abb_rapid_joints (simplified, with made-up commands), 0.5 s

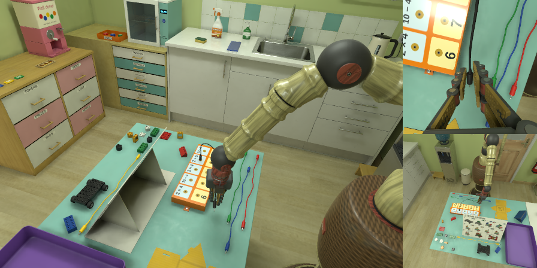R joints -10 31 34 85 -24 29 -78, 620 46 78, 7 -19 -98, -94 -33 0, 13. Torso joints 258. Base. Camera 486 689 887, 25 -76 -60, -93 -36 6
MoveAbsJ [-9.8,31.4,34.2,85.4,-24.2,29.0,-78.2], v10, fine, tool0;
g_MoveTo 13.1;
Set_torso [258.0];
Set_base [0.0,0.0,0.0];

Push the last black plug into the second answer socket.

MoveAbsJ [-16.5,26.9,43.0,81.9,-60.4,38.1,-48.8], v80, fine, tool0;
g_MoveTo 0.3;
